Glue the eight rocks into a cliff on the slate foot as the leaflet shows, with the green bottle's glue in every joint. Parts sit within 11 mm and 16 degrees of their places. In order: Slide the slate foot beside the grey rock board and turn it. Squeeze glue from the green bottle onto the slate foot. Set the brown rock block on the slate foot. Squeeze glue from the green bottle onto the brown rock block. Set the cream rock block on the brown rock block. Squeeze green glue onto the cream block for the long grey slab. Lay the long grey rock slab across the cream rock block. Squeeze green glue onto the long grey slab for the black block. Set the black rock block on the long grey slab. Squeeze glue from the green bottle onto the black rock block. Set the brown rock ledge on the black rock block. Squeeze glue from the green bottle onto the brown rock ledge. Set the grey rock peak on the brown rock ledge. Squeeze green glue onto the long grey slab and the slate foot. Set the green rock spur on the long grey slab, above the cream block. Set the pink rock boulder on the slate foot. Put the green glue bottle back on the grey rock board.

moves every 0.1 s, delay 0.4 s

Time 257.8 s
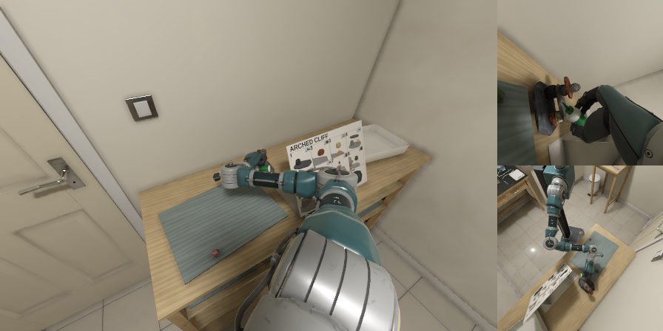C541 R514638404562572531505457590025t515526624i524566625m506566625r489543556l478542551e556592332 E443541

R514503503500500495500t501514496i499493498m499493497
Rt501511497i499494498m499494498
hold
Ri499495499
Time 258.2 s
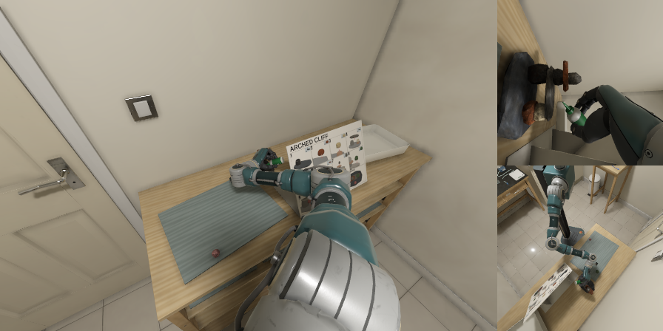C541 R529638414585546528492459591025t515527624i524567625m507566625r489543556l478542551e553592333 E443541

hold
hold
R501500499
R501501500
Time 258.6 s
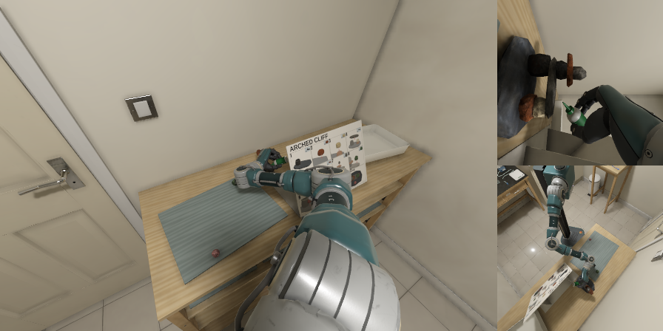C541 R533639415587542528490460591025t515526624i524566625m506566625r489543556l478542551e554592333 E443541

R501502500500499500500
R501503501
R501503501
R501503501500499500500
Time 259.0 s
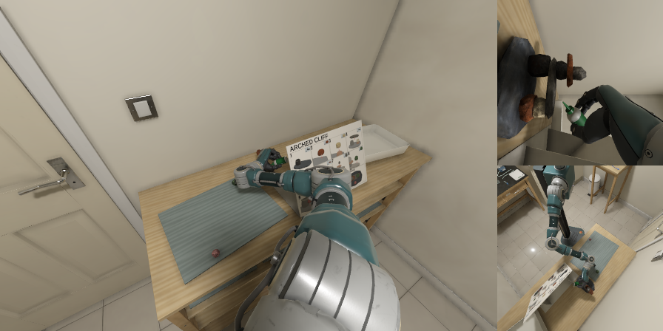C541 R533639415587542528490460591025t515526624i524567625m506566625r489543556l478542551e554592332 E443541

R501503500
R501503499
R501503498
R500503498
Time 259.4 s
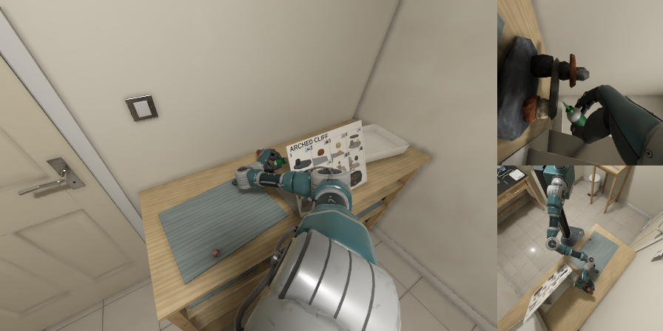C541 R533641416586542528490460591025t515526624i524567625m506566625r489543556l478542551e553593332 E443541

R500504499e497500501
R500503499e497501501
hold
R501498498
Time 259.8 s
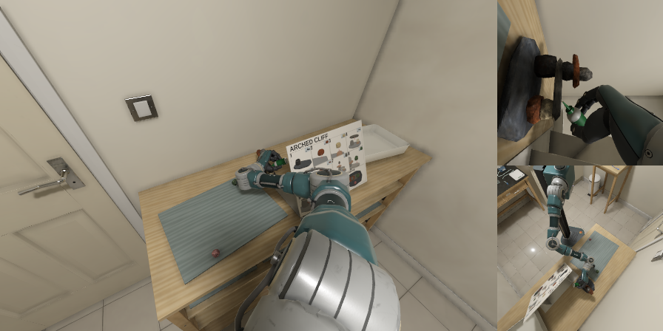C541 R533642416586542529489460591025t515526624i524567625m506566625r489543556l478542551e553594332 E443541

R500494498
R500493498
R500493499
R501493499
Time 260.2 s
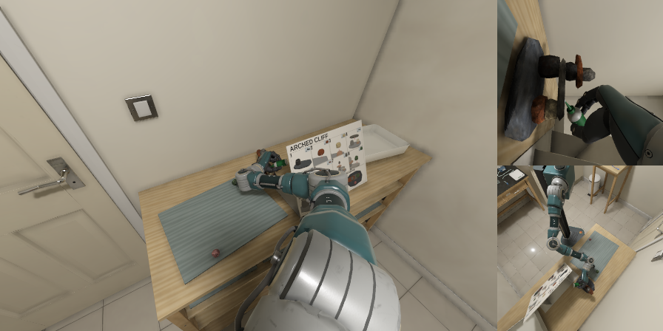C541 R533644416586542529489460591025t515526624i524567625m506566625r489543556l478542551e553594332 E443541

R501492499
R500492498
R500494498
hold
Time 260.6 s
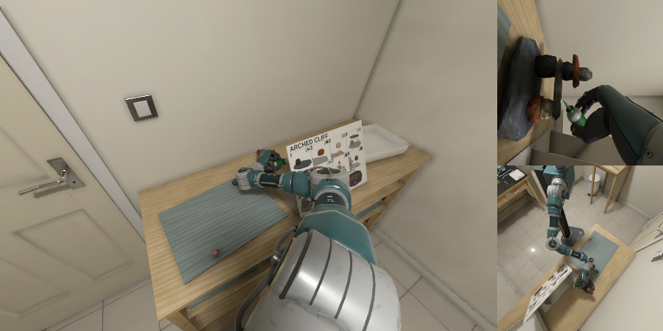C541 R533642416586542529489460591025t515526624i524567625m506566625r489543556l478542551e553593333 E443541

hold
hold
R495493493498496497500
R488489486496491493500
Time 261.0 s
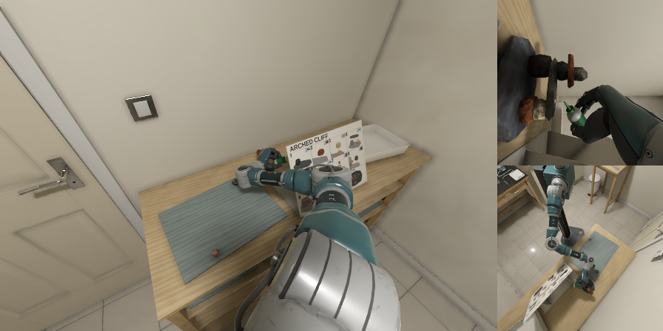C541 R533639416586542529489460591025t515526624i524567625m506566625r489543556l478542551e554591333 E443541

R479492476493486489500
R470500468490482485500i499493498
R466503466489480483500t500512497
R466504469489480483500t501514497i499492498m500494498
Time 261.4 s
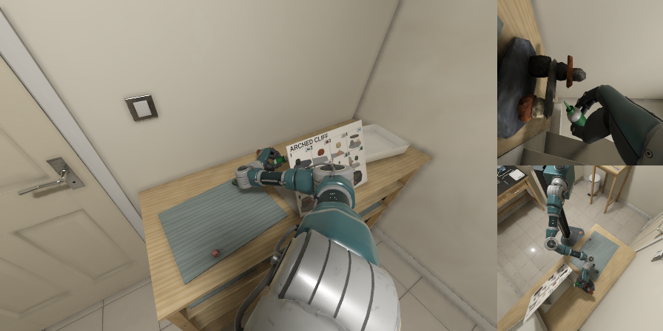C541 R532638415586540532484462591025t515526624i524567625m506566625r489543556l478542551e555590333 E443541

R466504477489480483500t501516496m500493497
R467504486489479483500i499491498
R468503497489479483500
R469502507489480483500t501516496
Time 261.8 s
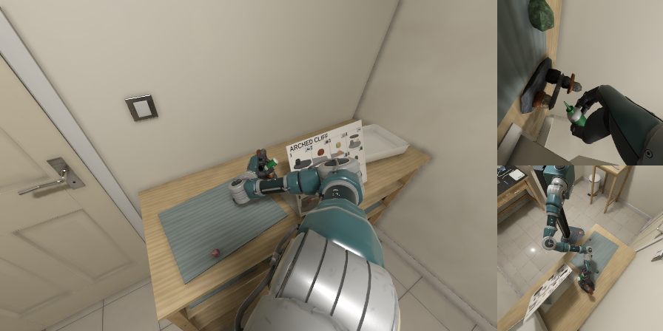C541 R519637403582527550453482587025t515526624i524567625m506566625r489543556l478542551e558585334 E443541

R469503517488480483500
R469503524488480484500
R468504526489480484500
R467506523490481485500
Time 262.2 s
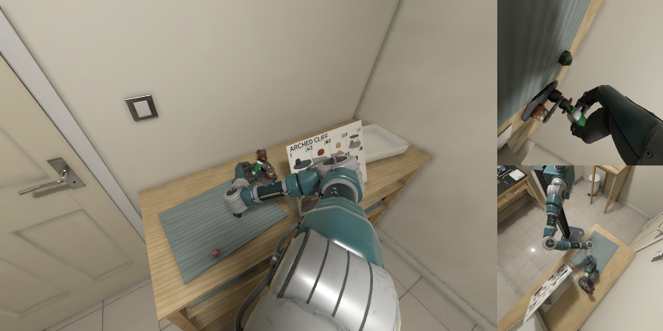C541 R504639400569516570428511569025t515526624i524566625m506566625r489543556l478542551e558584334 E443541

R470507515492485489500
R477507507494490493500
R487504502497495497500
Rt501514497i498493498m500494499
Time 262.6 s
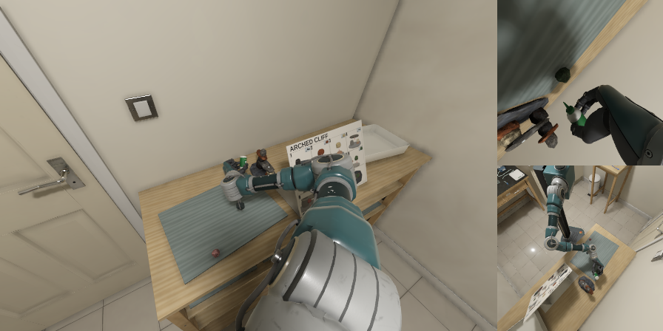C541 R489641410551514585418540542025t515526624i524566625m506566625r489543556l478542551e555584336 E443541

Rt501511498i498494498m500495499
hold
hold
Rt501512497
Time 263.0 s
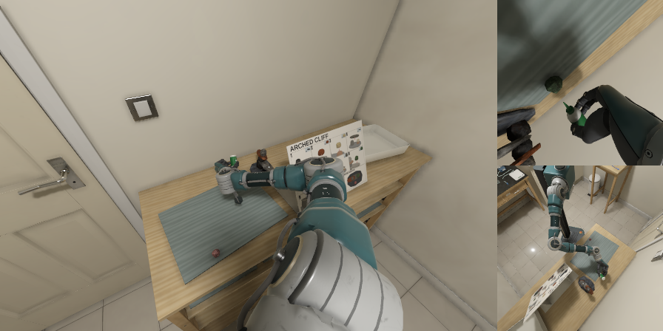C541 R481643414541516590418550529025t515526624i524566625m506566625r489543556l478542551e550587337 E443541

hold
Re502508495
Re503516491
Re503520489
Re502521488
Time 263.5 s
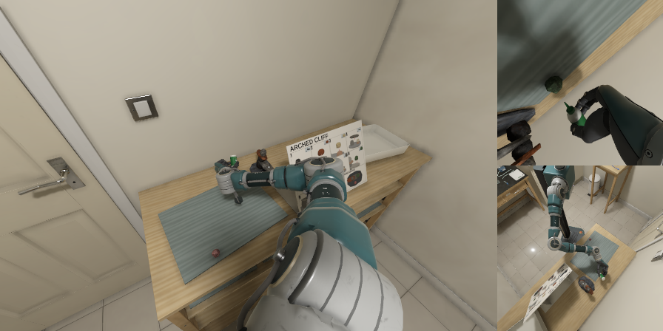C541 R481643414541516590418550529025t515526624i523566625m506566625r489543556l478542551e550587337 E443541

Re501523486
Re500524485
Re499525484
Re497526482
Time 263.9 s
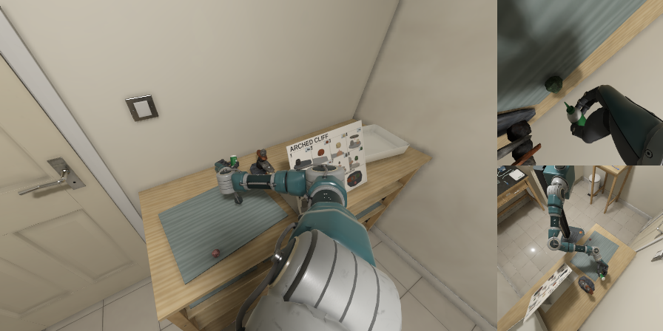C541 R481643414541516590418550529025t515526624i523567625m506566625r489543556l478542551e551593334 E443541

R501500499e495523484
Re497513490
hold
hold
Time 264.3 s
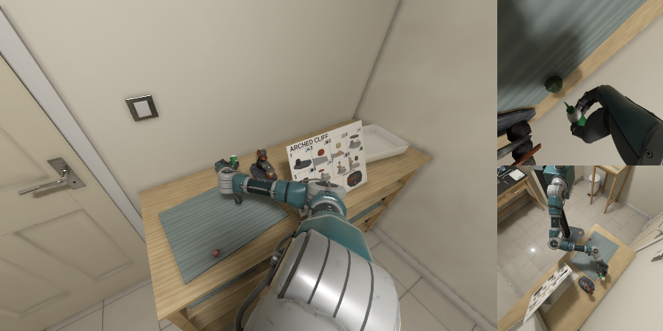C541 R481643414541516590418550529025t515526624i523567625m506566625r489543556l478542551e551603328 E443541

R501486498500498500500
R504475500500495500500
R521485509500491500500t501512497i500493498
R537506518500488500500i500494498
